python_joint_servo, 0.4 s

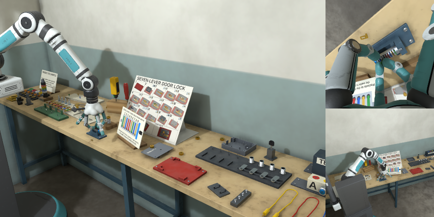R joints 69 51 94 0 36 -59, 263 -527 51, 0 0 -100, 99 -17 0, 10, tips 0 -13 133, 113 -37 129, 8 11 133, -8 10 133, -111 -36 131. Torso joints 748. Base. Camera -876 -1740 750, 77 53 -35, 55 -83 -5
arm.servo_j([1.204, 0.882, 1.640, -0.001, 0.620, -1.030])
arm.gripper.move(0.010)
arm.move_thumb(0.000, -0.013, 0.133)
arm.move_index(0.113, -0.037, 0.129)
arm.move_middle(0.008, 0.011, 0.133)
arm.move_ring(-0.008, 0.010, 0.133)
arm.move_little(-0.111, -0.036, 0.131)
torso.move(0.748)
base.move(0.000, 0.000, 0.000)

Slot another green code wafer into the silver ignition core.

arm.servo_j([1.201, 0.882, 1.644, -0.001, 0.616, -1.028])
arm.gripper.move(0.009)
arm.move_thumb(0.000, -0.013, 0.132)
arm.move_index(0.112, -0.036, 0.129)
arm.move_middle(0.007, 0.011, 0.132)
arm.move_ring(-0.007, 0.010, 0.132)
arm.move_little(-0.113, -0.037, 0.129)
